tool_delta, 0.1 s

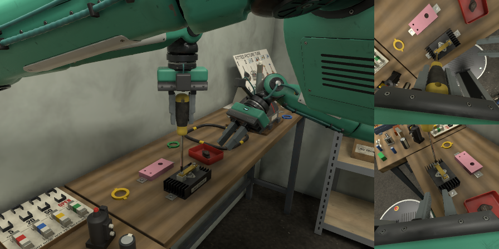R 104 311 677, -65 64 -41, -53 1 85, 24. L -13 217 613, -1 100 -1, 100 1 9, 31. Camera 414, 0 35 94, 100 0 0

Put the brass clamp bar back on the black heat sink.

R500500500 L500499500500500444469
